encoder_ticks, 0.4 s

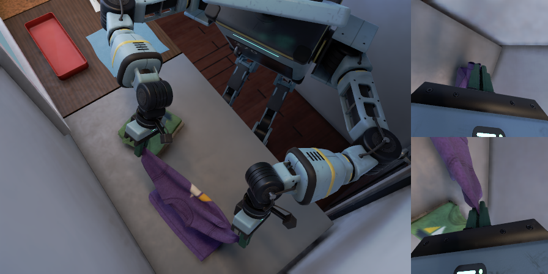R joints 138 24 -99 87 -101 79 -18, 644 -114 983, 46 -5 -89, 88 -12 46, 4. L joints 129 37 -88 81 67 -83 -56, 696 268 978, 49 17 -85, 86 -22 45, 4. Torso joints 346. Base. Camera 847 218 1827, -37 -21 -90, -54 84 2
3620,2322,924,3042,903,2951,1844,4,3513,2466,1044,2971,2809,1105,1416,4,346,0,0,2048

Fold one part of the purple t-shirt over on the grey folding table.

3615,2329,926,3062,912,2956,1856,5,3511,2471,1036,2994,2807,1083,1426,0,346,0,0,2048
